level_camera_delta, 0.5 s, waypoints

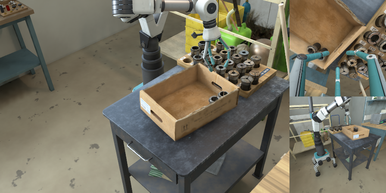R 287 825 1241, 18 97 -15, 74 -3 67, 68, tips 0 -40 199, 35 20 199, -35 20 199. Base. Camera 1771, -5 62 78, 100 8 0

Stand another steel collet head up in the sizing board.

R467522351499468500501t500500500i499499500m500500500 B500500500
